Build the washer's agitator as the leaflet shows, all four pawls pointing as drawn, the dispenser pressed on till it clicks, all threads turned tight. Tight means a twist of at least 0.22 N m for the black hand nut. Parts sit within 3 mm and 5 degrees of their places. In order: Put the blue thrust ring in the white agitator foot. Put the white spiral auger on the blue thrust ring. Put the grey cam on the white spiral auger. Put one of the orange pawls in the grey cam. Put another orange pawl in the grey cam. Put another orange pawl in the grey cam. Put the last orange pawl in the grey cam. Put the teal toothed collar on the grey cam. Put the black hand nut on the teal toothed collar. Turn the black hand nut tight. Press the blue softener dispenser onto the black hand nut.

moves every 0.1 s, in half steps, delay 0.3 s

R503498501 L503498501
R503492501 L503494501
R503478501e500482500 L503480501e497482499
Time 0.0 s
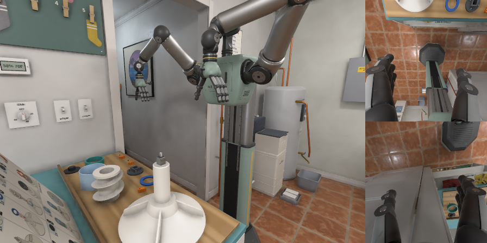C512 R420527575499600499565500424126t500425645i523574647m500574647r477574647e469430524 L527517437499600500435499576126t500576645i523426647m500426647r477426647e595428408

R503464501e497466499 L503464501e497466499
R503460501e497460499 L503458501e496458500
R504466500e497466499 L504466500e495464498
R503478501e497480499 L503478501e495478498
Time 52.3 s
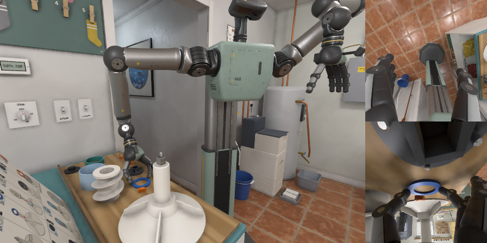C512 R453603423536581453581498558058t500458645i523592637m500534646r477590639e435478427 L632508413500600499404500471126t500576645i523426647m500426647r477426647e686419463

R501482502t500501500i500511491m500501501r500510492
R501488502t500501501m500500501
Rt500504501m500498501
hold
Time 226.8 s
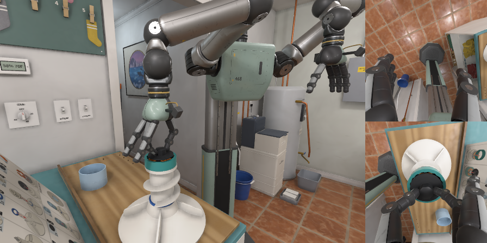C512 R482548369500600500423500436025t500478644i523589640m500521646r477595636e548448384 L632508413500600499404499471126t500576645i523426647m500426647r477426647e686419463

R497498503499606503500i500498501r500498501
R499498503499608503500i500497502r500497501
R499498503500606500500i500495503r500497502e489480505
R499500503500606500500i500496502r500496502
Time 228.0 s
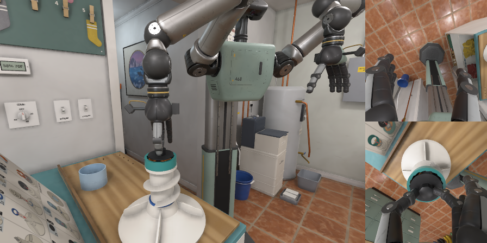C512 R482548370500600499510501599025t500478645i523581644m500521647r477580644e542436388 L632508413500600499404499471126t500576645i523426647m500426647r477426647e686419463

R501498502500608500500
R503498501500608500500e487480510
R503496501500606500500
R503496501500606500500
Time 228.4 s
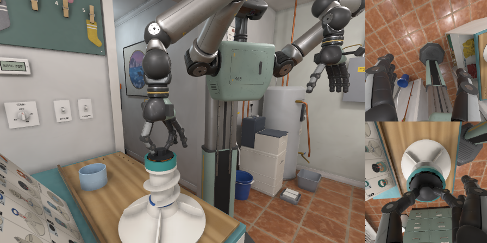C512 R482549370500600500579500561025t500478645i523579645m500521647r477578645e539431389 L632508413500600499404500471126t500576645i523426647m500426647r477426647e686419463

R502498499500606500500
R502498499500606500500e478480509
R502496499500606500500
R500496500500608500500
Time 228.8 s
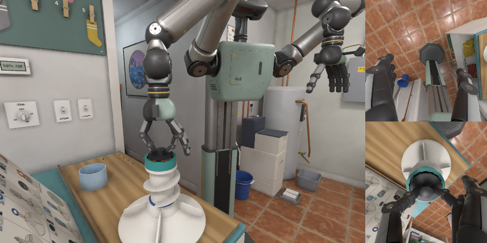C512 R482549370500600500599500486025t500477645i523578645m500521647r477578645e536427391 L632508413500600499404500471126t500576645i523426647m500426647r477426647e686419463

R499496498498608501500
R499496498498606501500t500513495m500480492
R499496498498574501500t500506498m500492497
R499496498500536500500t500501500m500501500
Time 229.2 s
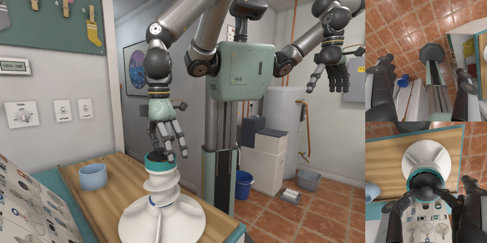C512 R483549370500600500558500419025t500477645i523578645m500520647r477578645e531423393 L632508413500600499404500471126t500576645i523426647m500426647r477426647e686419463

Rt500501500
R500498500t500500499m500501500
Rt500500499m500501500
Rt500499499m500503500
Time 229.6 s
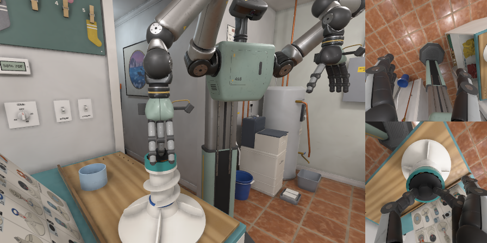C512 R483548370500600501517501401028t500475645i523578645m500521647r477578645e529421395 L632508413500600499404499471126t500576645i523426647m500426647r477426647e686419463

Rt500496500i500506497m500507500r500506497
R499498503498498501500t500495500i500515492r500513493
R500498504500494500500i500517490r500514492
R500496504500464500500t500498500i500515490r500513491
R500498504500422500500t500501500i500510492r500511492e510510494
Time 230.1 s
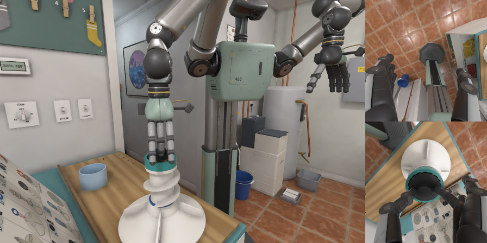C512 R483548369500600500517500401037t500471645i523582643m500526647r477581643e529421395 L632508413500600499404500471126t500576645i523426647m500426647r477426647e686419463

R500500504500398500500t500501500i500507495
R500500504500390500500r500505497
R500498504500390500500i500502498r500504497
R500498504500390500500i500501499
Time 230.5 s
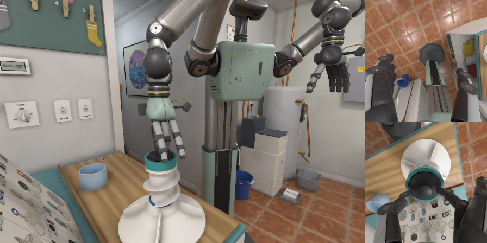C512 R483548370500600500554500416041t500469645i523599632m500529647r477597633e530421394 L632508413500600499404500471126t500576645i523426647m500426647r477426647e686419463

R499498503500390500500r500501499e516518491
R499500503502388499500r500503497
R498500505502388499500
R497500503500390500500r500503497e515520489
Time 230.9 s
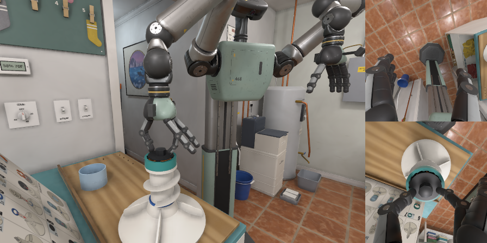C512 R483548370500600500598500483041t500470645i523602629m500529647r477600631e535426392 L632508413500600499404500471126t500576645i523426647m500426647r477426647e686419463

R499498503499390498500
R499498503499388498500
R499498503500388500500
R498498501500390500500e515520494
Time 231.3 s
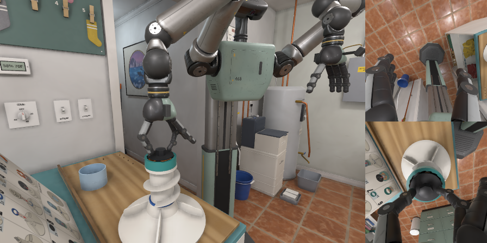C512 R482548370500600500579500561041t500470645i523602629m500529647r477601631e538430390 L632508413500600499404500471126t500576645i523426647m500426647r477426647e686419463

R501500502500390500500
R499498503499388498500
R499498503499388498500e510520492
R498500501500388500500
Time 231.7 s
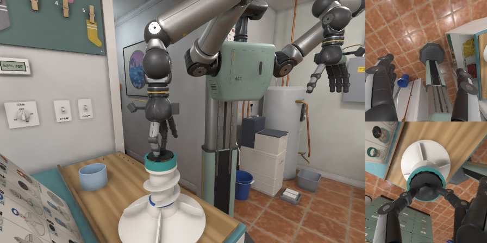C512 R482548370500600500508500600041t500470645i523602629m500529647r477600631e541435388 L632508413500600499404500471126t500576645i523426647m500426647r477426647e686419463

R501500502500390500500e508520494
R501498502499392498500
R502498504499390498500
R501500502500388500500e511520495
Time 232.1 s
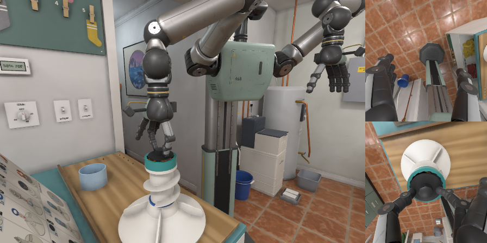C512 R482548370500600500431500572041t500470645i523602629m500529647r477600631e544440386 L632508413500600499404500471126t500576645i523426647m500426647r477426647e686419463

R501500502500388500500
R501498502499390498500
R500498504500388500500e507520495
R500500504502392499500m500499500r500502498
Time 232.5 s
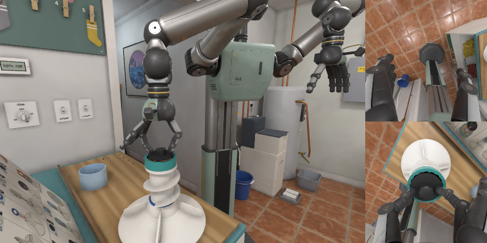C512 R482548369500600500400500498041t500470645i523602629m500529647r477600631e546443385 L632508413500600499404500471126t500576645i523426647m500426647r477426647e686419463

R500498504502416499500t500504500m500496500
R501498502499456498500t500505500m500494500
R501498502499486498500t500505500
R499500503500496500500t500505500m500494500
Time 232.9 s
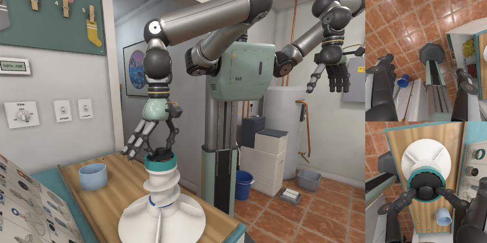C512 R482548370500600500433500426041t500470645i523602629m500528647r477600632e548448384 L632508413500600499404499471126t500576645i523426647m500426647r477426647e686419463

Rt500505500m500494500
Rt500505500m500499500
Rt500504499m500494498
Rt500509497i500495504m500485494r500499500
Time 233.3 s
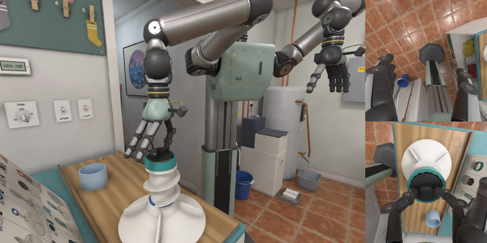C512 R482548369500600500443500418029t500475645i523602629m500522647r477600632e548449384 L632508413500600499404500471126t500576645i523426647m500426647r477426647e686419463

Rt500514494i500494505m500476490r500497503
R499500503500508500500t500514494i500494505r500495504
R499500503500520500500t500515495i500494505m500476491r500495504
R499498503500548500500i500493505m500477491r500495504
R497498503498582501500i500493505r500496503e493482505
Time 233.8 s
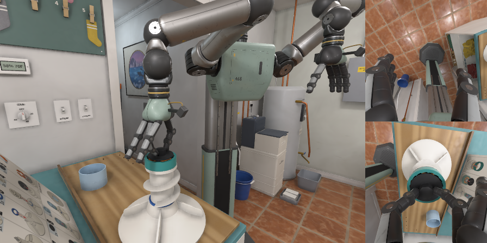C512 R483548369500600500442500419026t500477645i523598633m500521646r477596635e549449384 L632508413500600499404499471126t500576645i523426647m500426647r477426647e686419463

R497498503499602503500i500493504r500497502
R497498503501610502500i500493504
R497498503500612500500i500493504e493480503
R499498503498612501500i500493504r500498501
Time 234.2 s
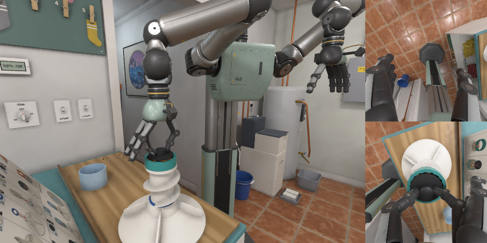C512 R482549369500600500412500452025t500477644i523590639m500521646r477591639e547447384 L632508413500600499404500471126t500576645i523426647m500426647r477426647e686419463

R498498505499612503500i500493503e490478506
R500498504501612502500r500497502
R500498504501610502500i500497501r500497502
R500498504501610502500
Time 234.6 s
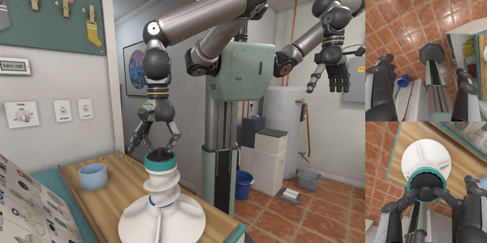C512 R482549369500600500406500533025t500477645i523582643m500521646r477588640e545443385 L632508412500600499404500471126t500576645i523426647m500426647r477426647e686419463

R500498504500612500500r500499500e488478507
R502498504498610501500
R502496504501608502500r500499500
R502496504501610502500r500497501
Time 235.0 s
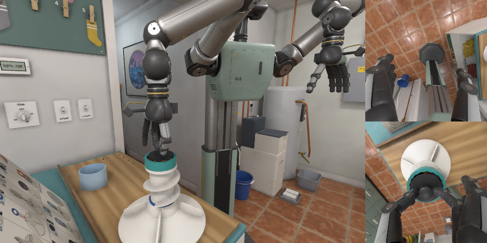C512 R482549370500600500462500592025t500477645i523578645m500521646r477585642e543439386 L632508413500600499404500471126t500576645i523426647m500426647r477426647e686419463

R501498502500612500500r500496502e485478506
R501498502500610500500r500496502
R503496501500612500500r500496502
R503496501500612500500e485478511
